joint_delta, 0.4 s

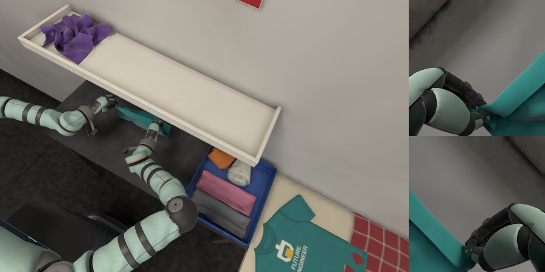R joints 96 56 -104 109 16 -73 138, 632 -125 954, 65 9 -76, 75 10 65, 0, tips 14 39 102, 17 46 104, 4 46 104. L joints 77 52 -78 107 15 -73 118, 633 98 954, 65 -10 -75, -75 11 -66, 0, tips 13 -37 103, 18 -48 105, 4 -46 104. Torso joints 215. Base. Camera 272 -413 1776, 45 11 -89, 45 -89 12

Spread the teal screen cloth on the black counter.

R514505480545591507467500t501508496i500492497m500497498 L507512482545617470476500t501490496i499510496m500503499 T501 B500500500
